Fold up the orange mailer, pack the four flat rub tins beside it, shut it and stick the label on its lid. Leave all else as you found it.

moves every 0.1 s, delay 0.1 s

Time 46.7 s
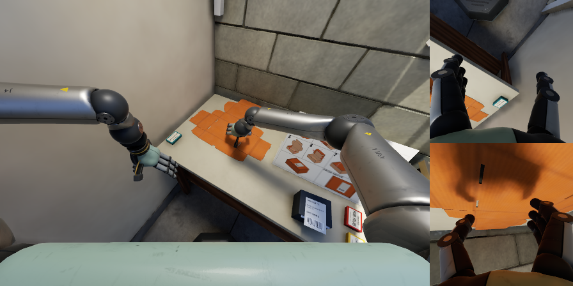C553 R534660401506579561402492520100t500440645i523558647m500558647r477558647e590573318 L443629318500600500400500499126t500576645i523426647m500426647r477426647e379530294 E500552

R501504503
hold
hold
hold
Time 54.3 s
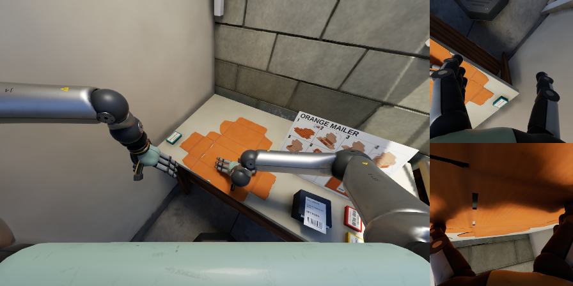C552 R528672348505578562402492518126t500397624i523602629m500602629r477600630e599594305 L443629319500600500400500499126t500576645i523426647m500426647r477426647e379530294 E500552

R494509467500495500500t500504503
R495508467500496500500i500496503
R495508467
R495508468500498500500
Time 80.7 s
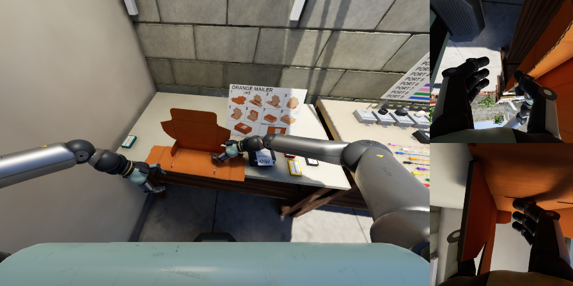C552 R500664368417553517491517402040t500471644i523528646m500528647r477528646e604585307 L438656319556583502509491599044t500532645i523470646m500470647r477470646e359559264 E500552

L479529511
Ri500520504 L490520507
L497507502
R502519492
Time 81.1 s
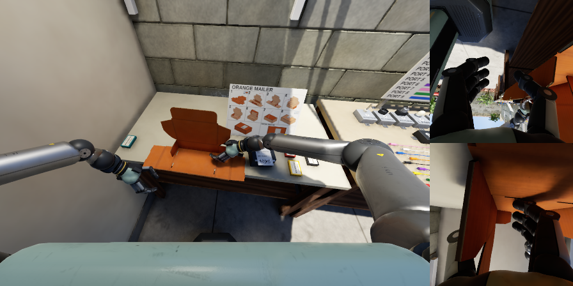C552 R500664368417554516491517402040t500470645i523528646m500528647r477528646e605584307 L428666321557582495508501600044t500532645i523470646m500470647r477470646e361561269 E500552

hold
L500500501
R502519490t500505499i500521503 L499501506500502500500
R502518487 L498502511500504500500
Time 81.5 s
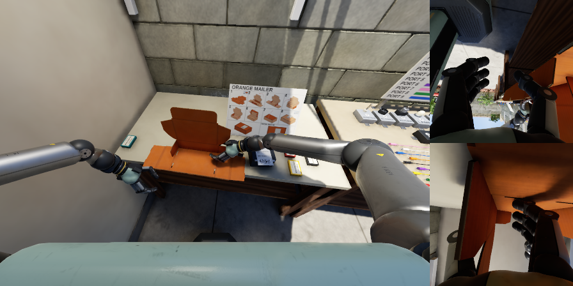C552 R500664368417554516491517402041t500470645i523528646m500528647r477528646e604584308 L428666322556582495508501600044t500532645i523470646m500470647r477470646e361561269 E500552

R501518485i500522503 L497503513500504500500
R502518483i500524503 L498503512500504500500
R502518483t500506499 L499501507
Ri500527503
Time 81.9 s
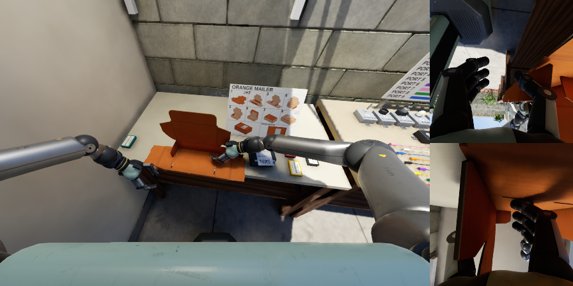C552 R500664366417553517491518402042t500469645i523524646m500528647r477528646e606584306 L427667326556582492513501599044t500532645i523470646m500470647r477470646e363562274 E500552

Rt500507499
Rt500508499i500528503
Ri500529503
Rt500509499i500530503
Rt500509498i500531502
L502500499
Rt500510498i500532502 Lt500499501
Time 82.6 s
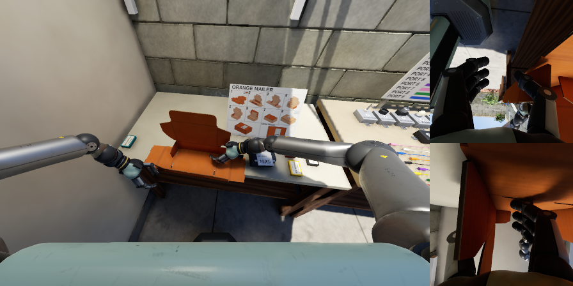C552 R500664365417553518490518402042t500469645i523524646m500528647r477528646e606585306 L426667327556582491514501599044t500532645i523470646m500470647r477470646e364562275 E500552

Ri500533502
hold
Ri500533501
R502519489496499498500i500534501 L501499504
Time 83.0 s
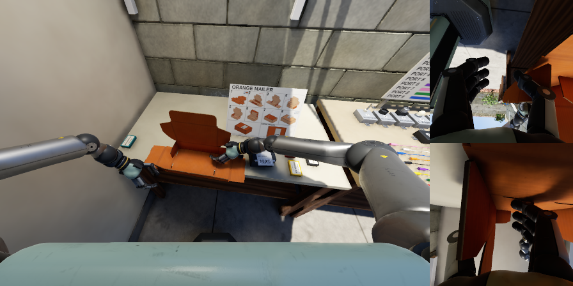C552 R500664365417553518491518402041t500470645i523525646m500528647r477528646e606585306 L427667327556582492514501599044t500531646i523470646m500470647r477470646e364562275 E500552

R502520491492499499500 L501499510500502500500
R502521492492499499500i500534501 L503497518
Ri500534501 L506495526t500500499
R502520489497500498500 L512494528t500501499
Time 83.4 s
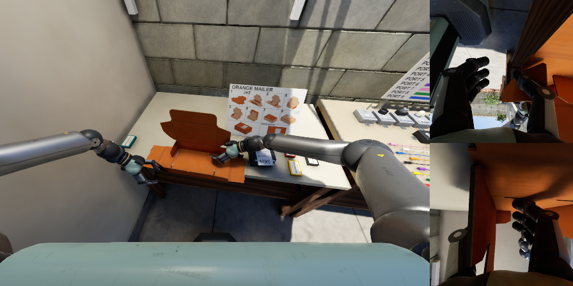C552 R500664366416553514491511401038t500473645i523528646m500528647r477528646e605585307 L427666333556582491516501599043t500531646i523470646m500470647r477470646e365562279 E500552

Rt500505499 L518494524
L524495516
Rt500504499 L528496507t500502500
L529496498t500503500
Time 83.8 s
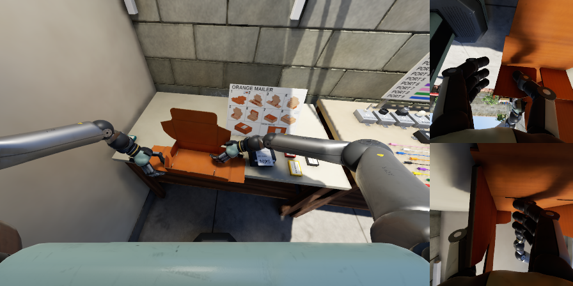C552 R500664366417553514491511401038t500473645i523528646m500528647r477528646e605585307 L436664341556582490516501599042t500530644i523470646m500470647r477470646e371563287 E500552

Rt500503499 L528497489e502500503
L524501482
Rt500502499 L520504477
L510504486
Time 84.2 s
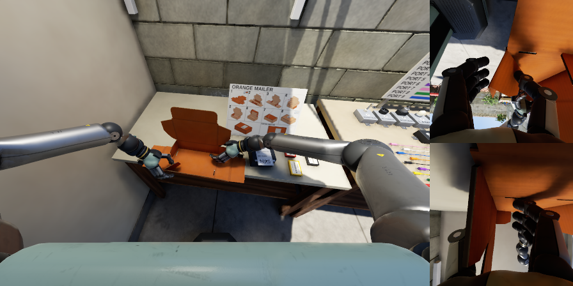C552 R500664366417553514491511401039t500472645i523528646m500528647r477528646e604584307 L447664336556582491515501599045t500532644i523470646m500470647r477470646e371563288 E500552

L500499506t500501501
L492497519t500500501
L487499523
Rt500504500 L484501521
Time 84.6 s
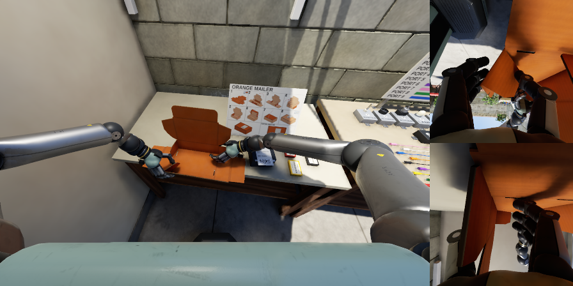C552 R500664366416553514491510401040t500470645i523529646m500528647r477528646e604585307 L446664339556582491516501599046t500533645i523470646m500470647r477469646e372564289 E500552

L482503520t500499500r500502500
L478501516r500503500
Ri500531501 L473496509t500499500r500504500
L469492504
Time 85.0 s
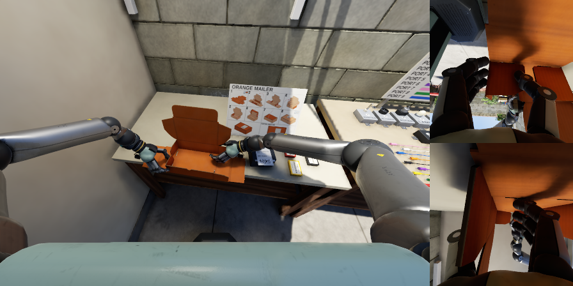C552 R500664366416553514490510401040t500470645i523529646m500528647r477528646e604585307 L437664347556582490516501599046t500533645i523470646m500469647r477467647e374564292 E500552

L467491503r500505499
L475493501r500501500
L490497500
L499499500r500499500
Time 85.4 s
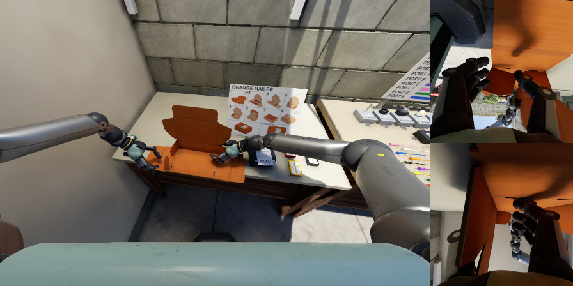C552 R500664366417553514490510401040t500470645i523529646m500528647r477528646e605585307 L425661348556582491516501599045t500532645i523470646m500470647r477471647e372561290 E500552

Rt500504499i500530502
hold
L501500510
R502519489501499497500 L501501528
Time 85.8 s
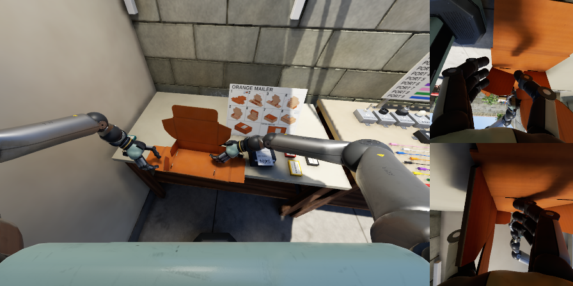C552 R500664366416553514490510401040t500470645i523529646m500528647r477528646e605585307 L425661349556582490516501599045t500532645i523470646m500470647r477470647e372561290 E500552

R502518489502499497500i500530502 L502504541500499500500
L502508544
Rt500505499i500529502 L501511534
L501513515
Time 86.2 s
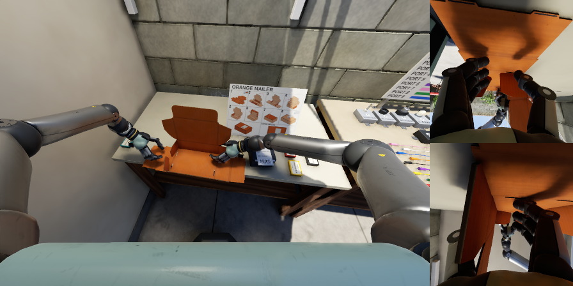C553 R500664366417554515491512401041t500470645i523529646m500528647r477528646e605584307 L426664366556582490515501599045t500532645i523470646m500470647r477470647e384564302 E500552

L500512503
L499509499
L499508496
Ri500529502 L498508491
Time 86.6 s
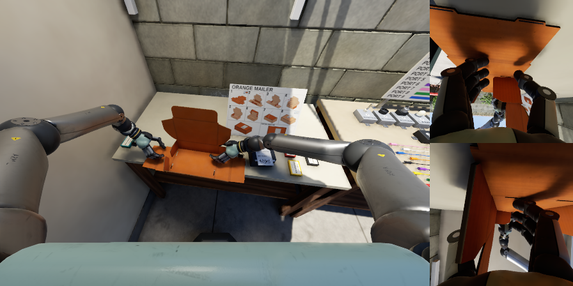C552 R500664366417554515491513401041t500470645i523528647m500528647r477528646e605584307 L426667368556582490515501599045t500532645i523470645m500470647r477470647e390567308 E500552

L498507487i500499502
L498507485i500495503
Rt500505499 L498505487i500491504
L498502490i500485505
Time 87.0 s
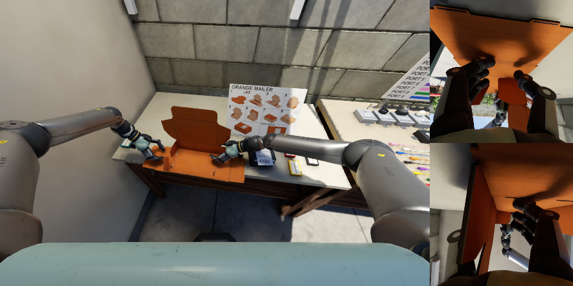C552 R500664366417553515491513401041t500470645i523528647m500528647r477528646e605584307 L425667364556583491515501599045t500532645i523482643m500470647r477470647e386566304 E500552

L496495488498497499500i500482506
L493486480496493497500i500481505e478491481
Rt500505499 L489484474494485494500i500490502
Ri500528502 L488492468490476492500i500502499
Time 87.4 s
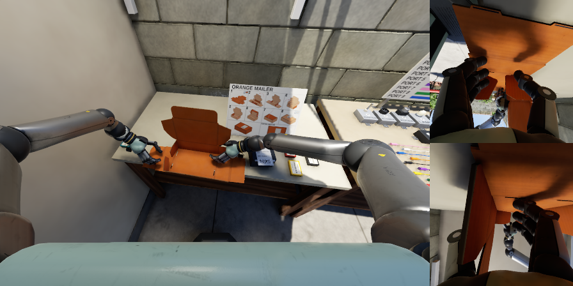C553 R500664366417554514491512401040t500470645i523528647m500528647r477528646e605584306 L423663358559581492507504600045t500532645i523464649m500470647r477470647e380564298 E500552

L488501467487471490500i500506498
L489504468486470489500i500506498
L490504468486469490500
L490503467486469490500
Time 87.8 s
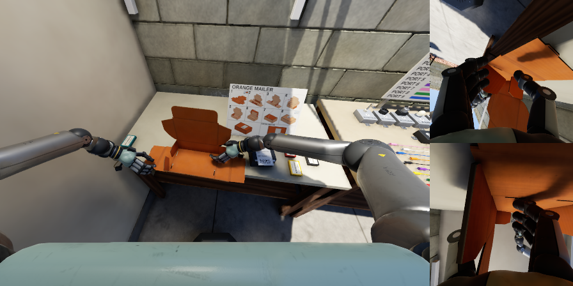C552 R500664366417554515491513401040t500470645i523528647m500528647r477528646e605584307 L419664344570571506466526590045t500532645i523469647m500470647r477470647e366567277 E500552

L490503467486470490500
L490503467487470490500
L490505468487469489500
L490507469487469488500
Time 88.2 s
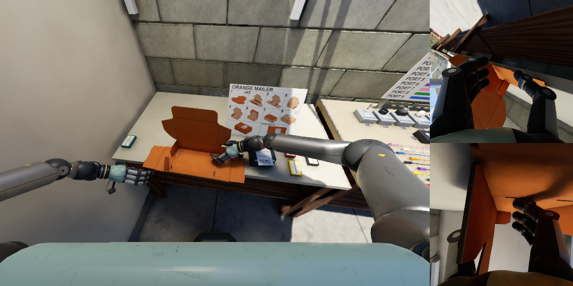C552 R500664366417554515491513401040t500470645i523528647m500528647r477528646e605584307 L414665330573563526436549559045t500532645i523469647m500470647r477470647e358565255 E500552

L488515477488472488500
L485528489491476488500
L484538502496482489500
L485542511500489490500
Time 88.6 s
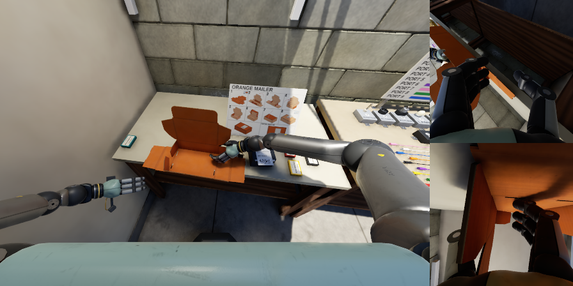C552 R500664367417554515491513401040t500470645i523528647m500528647r477528646e605585307 L408674323569556545431569521045t500532645i523469647m500470647r477470647e356564247 E500552

L486542516501493491500
L486543517502494492500
L490532513502495494500
L496515505e513523507
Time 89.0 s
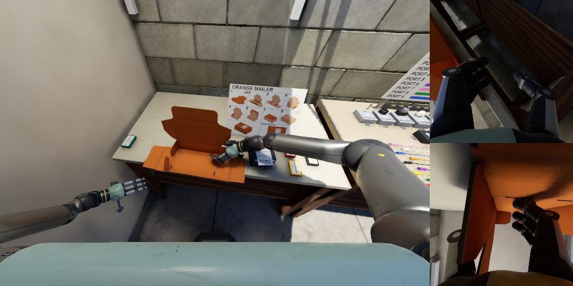C552 R500664366417554514491512401040t500470645i523528646m500528647r477528646e605584307 L402693330571546553439578515045t500532645i523469647m500470647r477470647e363585255 E500552

hold
Ri500527502 L501499501
hold
hold
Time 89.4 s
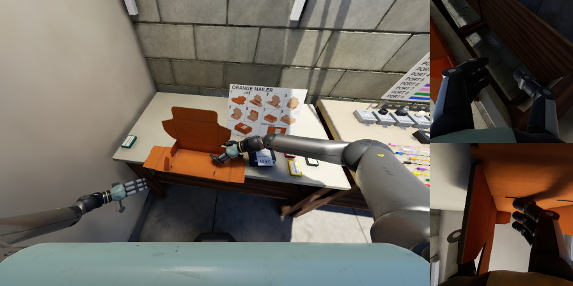C552 R500664366417554515491513401040t500470645i523528647m500528647r477528646e605585307 L401695331571544555440578515045t500532645i523469647m500470647r477470647e366591257 E500552

hold
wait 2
R502519490501500498500 L501500513t500503500i500497500m500497500r500496500
L502501525502501501500t500506500i500494500m500493500r500493500
L503501530502503501500t500510500i500491500m500490500r500490500
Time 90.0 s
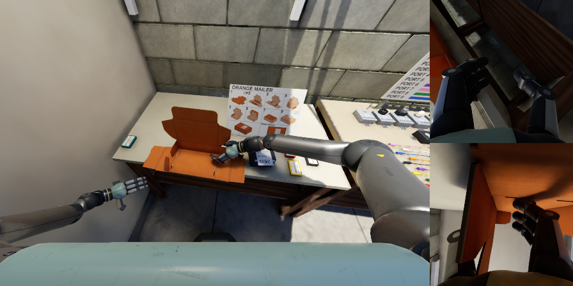C552 R500664367417554515490513401040t500470645i523528646m500528647r477528646e605585307 L401695335571544555439578515047t500533645i523468647m500469647r477469647e367592258 E500552

R502519490500499498500 L502499528502503501500t500512500i500489500m500489500r500489500
L502487522501504504500t500512500i500488500m500489500r500488500
L501474517499505507500r500492500
L499464513497507510500
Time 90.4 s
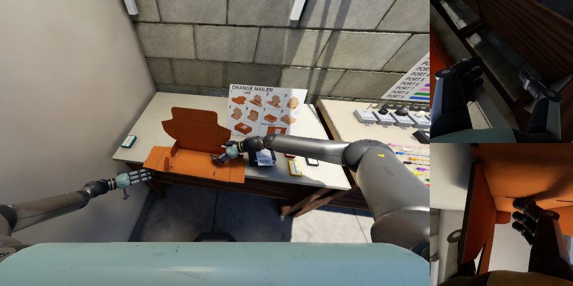C552 R500664366417554515491513401040t500470645i523528646m500528647r477528646e605585307 L402692346572546552437575521071t500545645i523456647m500456647r477456647e370593265 E500552

L502460510496509513500r500498500
L507458507493510512500r500498500
L513458504491511510500
L517459503490509507500
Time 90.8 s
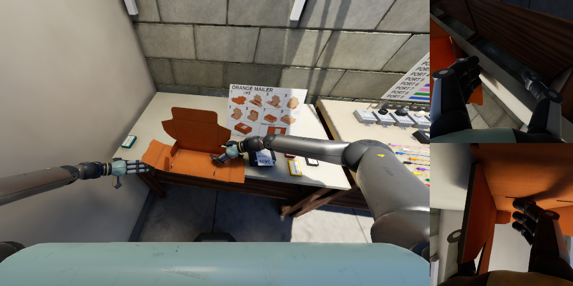C552 R500664366417554515491514401040t500470645i523528646m500528647r477528646e605585307 L403675349569562538428565525077t500548645i523453647m500454647r477454647e362573267 E500552

L520461504489505505500
L523466505488500503500
L525470505488494501500r500498500
Ri500526503 L525476503487485499500
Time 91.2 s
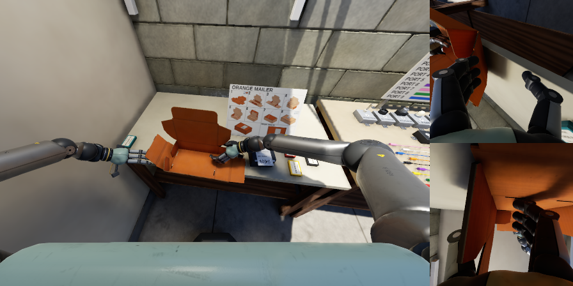C552 R500664366417554515491513401040t500470645i523528646m500528647r477528646e605585307 L412659351566571525425563517076t500548645i523453647m500454647r477453647e361562268 E500552

L524482500487478497500r500500499
L522488495490475497500r500501500
L520492489492474498500
L519494485494472499500
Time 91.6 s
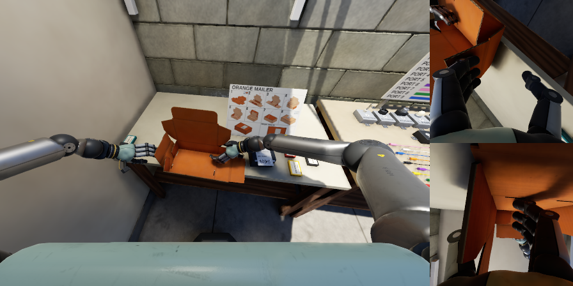C552 R500664366417554515491513401040t500470645i523528647m500528647r477528646e605585307 L421653350558574533427566481077t500548645i523454647m500454647r477453646e359560263 E500552

L520496484495472499500
L522497484495473498500
L524499485495473498500
Rt500505500 L526501485495474499500i500498500
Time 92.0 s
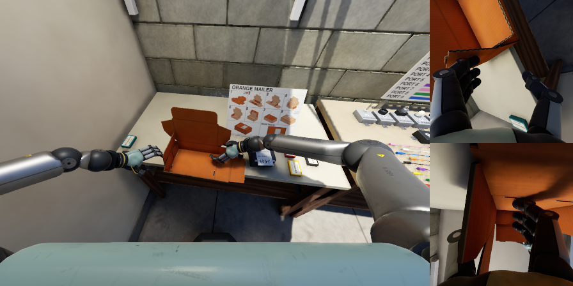C552 R500664366417554515491514401040t500470645i523528647m500528647r477528646e605585307 L430651343543577548443564448077t500548645i523454647m500454647r477453647e357559256 E500552

L528502487496476499500
Ri500527502 L529503492497480499500i500496500
R502519491t500505499 L527504500497485501500
L520504512498491501500i500497500e513507537
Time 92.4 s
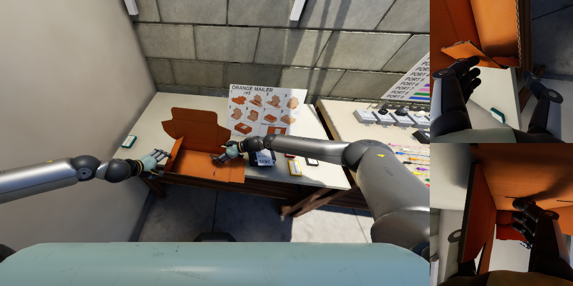C552 R500664366417554515491514401040t500470646i523528647m500528647r477528646e605585307 L440651339526579556466562429077t500548645i523453647m500454647r477453647e359563261 E500552

L512503522
L505502517
Ri500526502 Li500501500
hold
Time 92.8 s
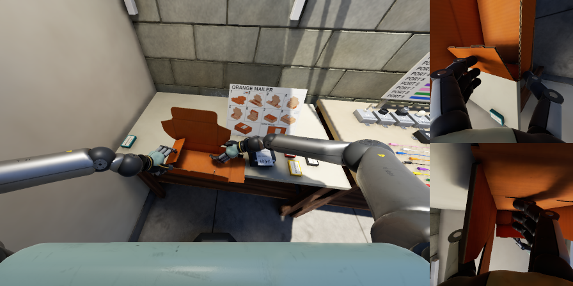C552 R500664366417553515491513401040t500471645i523529647m500528647r477528646e605585307 L444652344523579556470561426078t500550645i523450646m500454647r477453647e362564272 E500552

Li500502500
L500502502500501501500m500502500r500501500
Rt500504498 L501503501499504501500i500506500m500505500r500505500
L501505499498507501500i500509500m500508500r500508500
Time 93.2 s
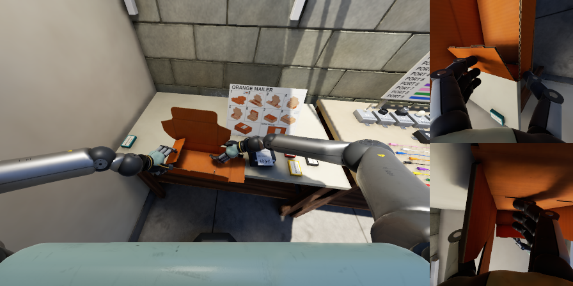C552 R500664366417553515491514401040t500471645i523529647m500528647r477528646e605585307 L445652345523580556469561427078t500550645i523450646m500454647r477454647e363564273 E500552

L502507498498510502500i500512500m500511500r500511500
L502508497498512502500t500500499i500513501m500505500r500510500
Rt500504499i500525502 L503507496496514502500i500512500m500505500r500505500
L502507496494517504500t500496500i500502500
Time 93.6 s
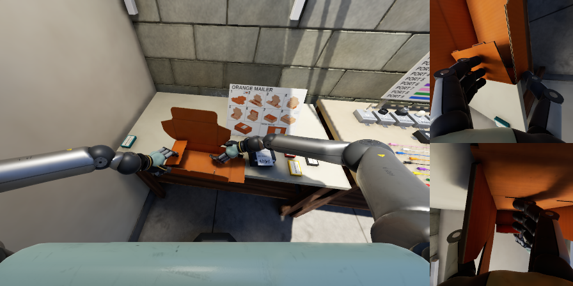C552 R500664366417553515491513401040t500470645i523528647m500528647r477528646e605585307 L446655343530582549457558430068t500549645i523458647m500463647r477465647e363564273 E500552

L496507498494526505500t500493500i500501499m500504499r500502499
L490508500495534505500
L492510505494537506500r500502500e512494525
L498511511494537508500m500503500
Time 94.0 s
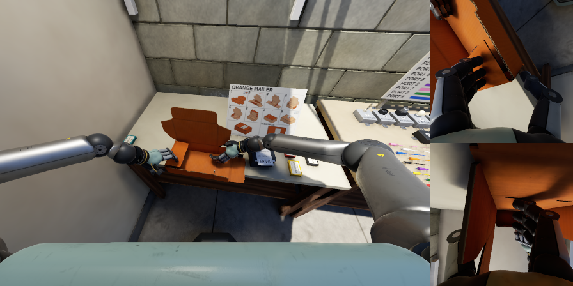C552 R500664366417554515491514401040t500470645i523528646m500528647r477528646e605585307 L443657343540587529428549451061t500544645i523461646m500465646r477463646e363563275 E500552

L506511519494537511500
L509510522495534512500
L507505515497521509500
Rt500505500 Lt500496500i500504500m500504500r500507500
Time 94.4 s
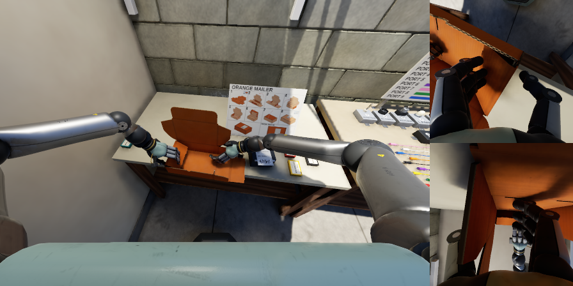C552 R499664366417553515491513401040t500470645i523528646m500528647r477528646e605585307 L445661350535594503407535493058t500543645i523461646m500467646r477464646e375561294 E500552

Ri500525503
Lt500495500m500504500
L499501500t500496500i500503501m500504500r500507500
Lt500496500i500503501m500504500r500507500
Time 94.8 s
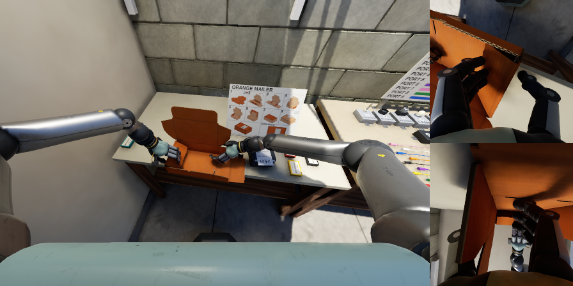C552 R500664366417553515491514401040t500470645i523529646m500528647r477528646e605585307 L446661350533594501406533495052t500539645i523464646m500469646r477466647e378560297 E500552

Lt500496499i500503500m500505499r500508499
Lt500496499i500504499r500508499
Ri500524503 L499501500t500496500m500505500r500508499
R502518491498500498500t500504499 L502505506500505503500t500497500i500503500r500508499
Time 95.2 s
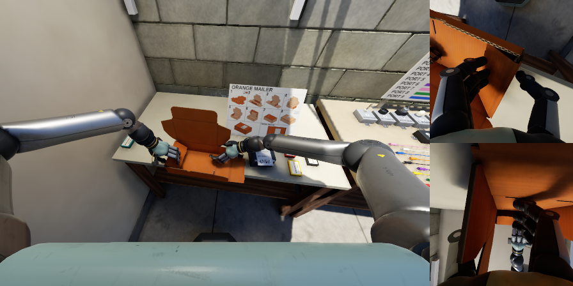C552 R500664366417553515491514401040t500470645i523529647m500528647r477528646e605585307 L446661350533594501406533495045t500535644i523468646m500472646r477468647e378560297 E500552

R502518492495500498500 L505509512500511506500m500504500r500508499
R502517492 L506508516500513507500
R502517491498499499500 L505506516500513507500t500497500i500503500m500504500r500506500e528496523
Rt500504499 L502503510500508506500e521495517
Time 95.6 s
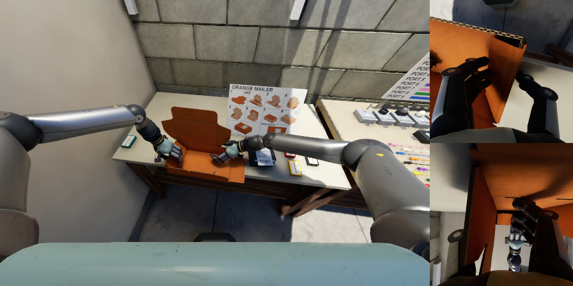C552 R500664366417554513491510401040t500471645i523528647m500528647r477528646e604584307 L447664355525597496404526510040t500533644i523470646m500475646r477474646e385560304 E500552

R502517491499500498500 L500502504501503505500t500496500i500503500m500504500e513496511
Rt500503499i500525502 L499502501502500507500t500495500i500503500m500505500r500504500
L498503501502499511500t500494499i500504499m500505499r500505499
L499504500502500513500t500495499i500504500m500506499r500506499
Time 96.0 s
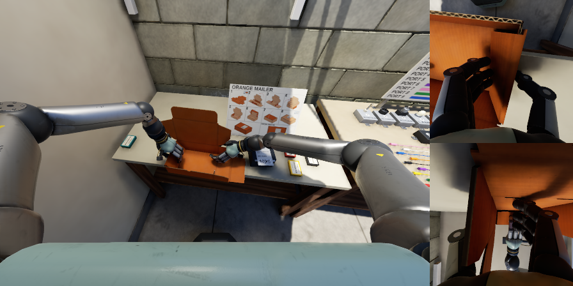C552 R500664366416554513491509401039t500471645i523528647m500528647r477528646e604585307 L447665357515599497402515515034t500530644i523473646m500478647r477477647e392558310 E500552

L500504500502500513500t500494499i500504500m500506499r500507499
L499503500501500511500t500494499i500504500m500505499
Rt500502499i500524502 L499503499501500509500t500493498i500504499m500505499r500505499
L499502499501500507500t500493498i500505499m500505499r500505499
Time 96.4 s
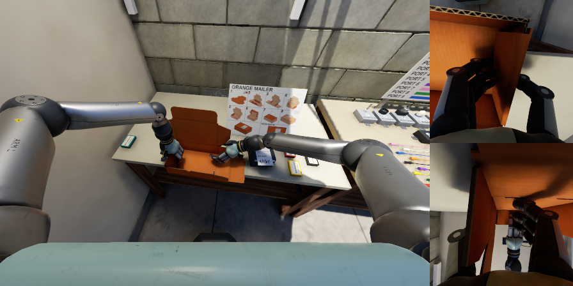C552 R500664366416553513491509401039t500471645i523528647m500528647r477528646e604585307 L446666357498600499401498515023t500524644i523478646m500484646r477483646e399557314 E500552

L499501500500500505500t500493498i500505499m500505499r500505499
L499500500500500503500t500492498m500505499r500506499
L499500500500500502500t500491498i500503500m500506499
Rt500502500 L498500499500500502500t500490498i500503500m500507499r500507499
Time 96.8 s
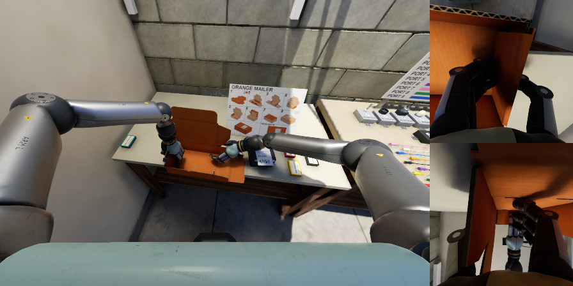C552 R500664366416553513491509401040t500471644i523528647m500528647r477528646e604585307 L446666357491600501402491516021t500523643i523483645m500484646r477484646e403556316 E500552

Ri500524502 Lt500489497i500503500m500508499r500508499
Ri500524501 L498500500500499502500t500488496i500504499m500509498r500510498
Rt500502500 L498500500m500510497r500510497
Lt500487495r500511497
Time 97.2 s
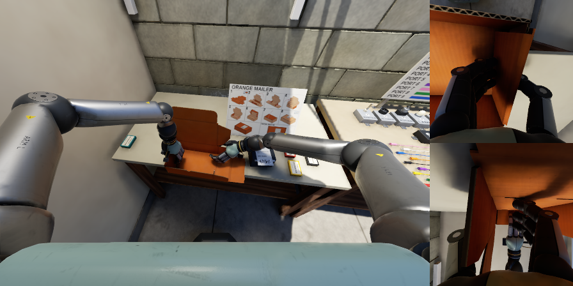C552 R500664366416553513491509401040t500471645i523528647m500528647r477528646e604585307 L446666357489599501402489516020t500522644i523485645m500485646r477484646e404556317 E500552

R502516491 Lt500486495m500510497
Rt500501500 Lt500485494m500511496
hold
Lt500483493i500504498r500512496
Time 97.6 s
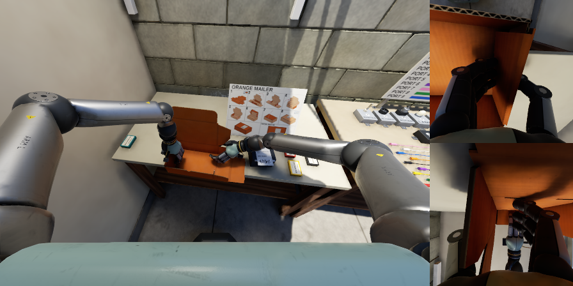C552 R500664366416553513491509401040t500470645i523528646m500528647r477528646e604585307 L446666357489599501402489516019t500522644i523485645m500485646r477485646e404556317 E500552

hold
hold
Ri500524502 Lt500480492i500505499m500513496r500514496
L498499500
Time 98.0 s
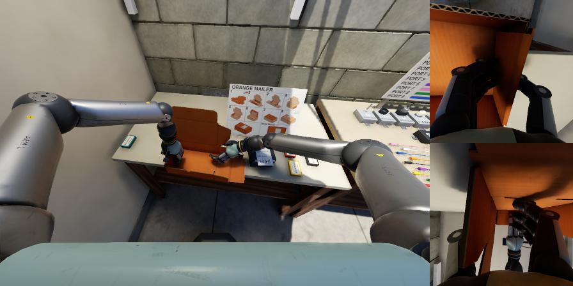C553 R500664366416553513491509401040t500470645i523528646m500528647r477528646e604585307 L445666357489599501402489516017t500521644i523486644m500486646r477486646e404556317 E500552

L498498500
Lt500481492i500505499m500513496r500513495
L499498499t500482492i500505499m500513496r500513495
hold
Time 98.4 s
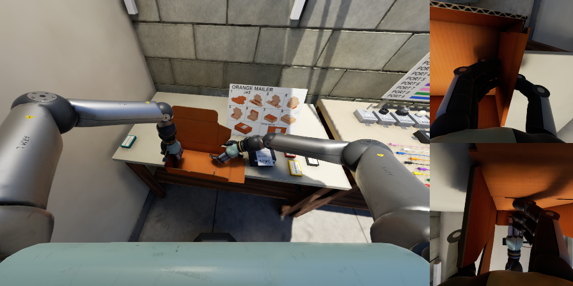C553 R500664366416553513491509401040t500470645i523528646m500528647r477528646e604585307 L445666357489599501402489515009t500517643i523490644m500490646r477490646e404556317 E500552

L500498500
Lt500484493i500504499m500511496r500511496
hold
Ri500524503 Li500504499
Lt500483493i500504499r500511496
L500499500501500498500t500484493
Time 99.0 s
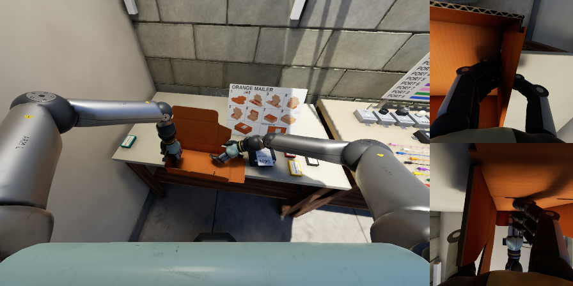C552 R500664366416553513491509401040t500470645i523528646m500528647r477528646e604585307 L444666357489599500402489515004t500515643i523493644m500493646r477492645e404556317 E500552

R502515491 L498499500503502488500t500486494i500502499m500509496r500509496
Rt500502500 L495500499506503478500t500488495m500508497r500508497
Rt500502499 L493501498508503472500t500489496i500501500
L493501498508504469500t500493498i500501500m500506498r500506498
